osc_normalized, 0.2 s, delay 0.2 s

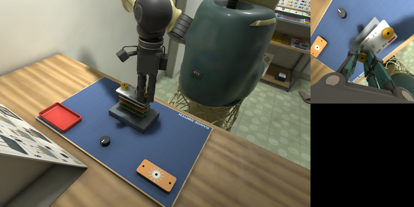R 592 40 940, 1 0 -100, -79 -62 -1, 22. Camera 927 346 1291, -59 -47 -65, -68 73 10

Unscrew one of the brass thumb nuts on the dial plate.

[-0.002, 0.001, 0.001, -0.001, -0.003, 0.653, 0.99]
